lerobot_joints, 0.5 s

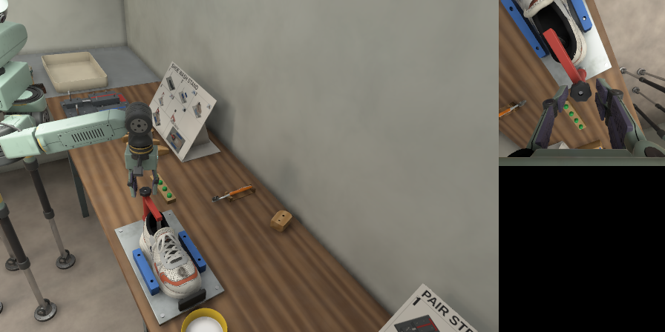R joints 81 110 -77 85 -71 104 98, 663 -305 182, 0 0 -100, -100 -2 0, 47. Torso joints 605. Base. Camera 826 -1104 916, 14 78 -61, 99 -8 13
{"j1.pos": 80.5, "j2.pos": 109.7, "j3.pos": -77.4, "j4.pos": 85.1, "j5.pos": -70.9, "j6.pos": 103.6, "j7.pos": 97.8, "grip.pos": 39, "t1.pos": 605.3, "forward.pos": 0.0, "left.pos": 0.0, "turn_left.pos": 0.0}

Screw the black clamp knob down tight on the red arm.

{"j1.pos": 79.7, "j2.pos": 107.1, "j3.pos": -74.7, "j4.pos": 85.3, "j5.pos": -74.0, "j6.pos": 106.1, "j7.pos": 35.9, "grip.pos": 39, "t1.pos": 605.3, "forward.pos": 0.1, "left.pos": -0.1, "turn_left.pos": 0.0}
